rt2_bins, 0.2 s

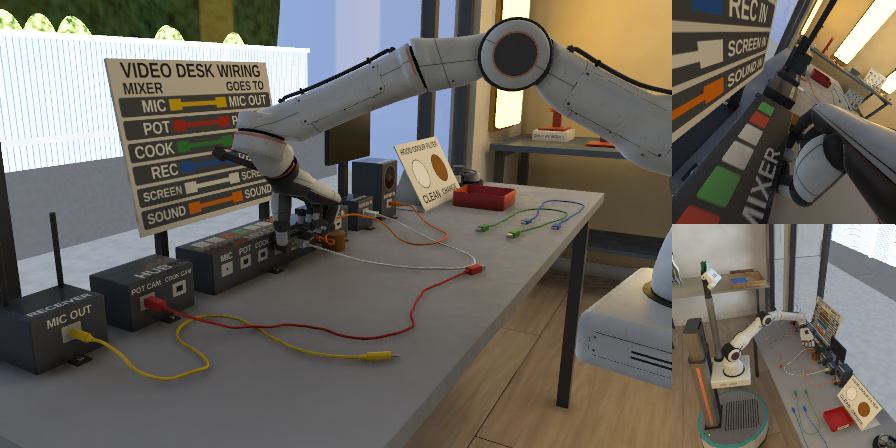R 732 212 30, 11 -6 -99, 13 -99 8, 9, tips 24 50 154, 24 95 156, 9 64 89, -14 60 80, -31 59 72. Base. Camera -90 1000 372, 65 -72 -25, -74 -67 0

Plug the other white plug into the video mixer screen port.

0 126 128 132 128 128 128 240 128 128 128 128 128 128 128 128 128 128 128 128 128 128 128 128 128 128
